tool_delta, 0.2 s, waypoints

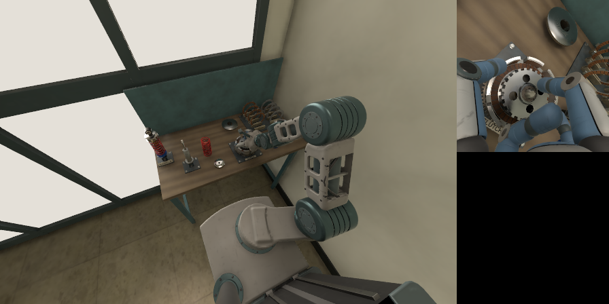R 107 672 563, -25 76 60, 92 -1 39, 103, tips 0 -62 158, 22 0 158, 0 59 157, 24 0 98. Base. Camera 749, 0 81 59, 100 0 0

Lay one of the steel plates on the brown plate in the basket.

R536532473500506464501t500500500i500500500m500501501r500500501 B499500500
